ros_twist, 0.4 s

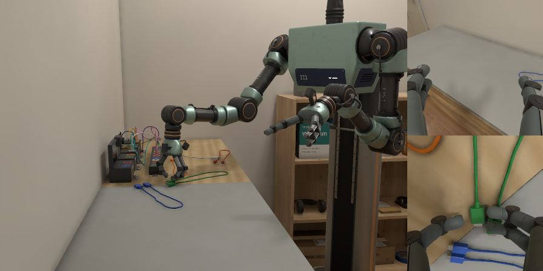R 629 -250 817, 10 3 -99, -26 97 0, 30, tips 0 -24 130, 12 23 131, -12 23 131. L 532 236 1035, 91 0 -41, 0 -100 0, 126, tips 0 75 145, 12 -74 147, -12 -74 147. Base. Camera 1351 1014 1228, -56 -81 -17, -82 57 -1

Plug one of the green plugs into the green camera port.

right_twist: {linear: {x: 0.000, y: -0.006, z: -0.019}, angular: {x: 0.00, y: 0.00, z: -0.03}}
right_gripper: {position: 0.030}
right_thumb: {thumb_x: 0.000, thumb_y: 0.000, thumb_z: 0.000}
right_index: {index_x: 0.000, index_y: 0.000, index_z: 0.000}
right_middle: {middle_x: 0.000, middle_y: 0.000, middle_z: 0.000}
left_twist: {linear: {x: 0.000, y: 0.000, z: 0.000}, angular: {x: 0.00, y: 0.00, z: 0.00}}
left_gripper: {position: 0.126}
left_thumb: {thumb_x: 0.000, thumb_y: 0.000, thumb_z: 0.000}
left_index: {index_x: 0.000, index_y: 0.000, index_z: 0.000}
left_middle: {middle_x: 0.000, middle_y: 0.000, middle_z: 0.000}
cmd_vel: {linear: {x: 0.000, y: 0.000}, angular: {z: 0.000}}
